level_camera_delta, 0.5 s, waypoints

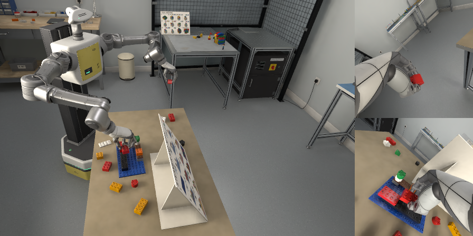R -206 796 815, 0 100 0, 94 0 33, 25, tips 15 30 134, 25 71 135, 8 71 134, -11 47 60. L 0 786 1539, 0 100 0, -100 0 -2, 25, tips 15 -29 133, 26 -70 135, 7 -70 135, -11 -47 60. Base. Camera 884, 4 59 80, 100 -7 0

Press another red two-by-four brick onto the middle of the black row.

R492531485499510500485t503540482i497478492m497480491r500500500 L501500501500500500485t494459481i497522491m499518492r500501500 B500500500
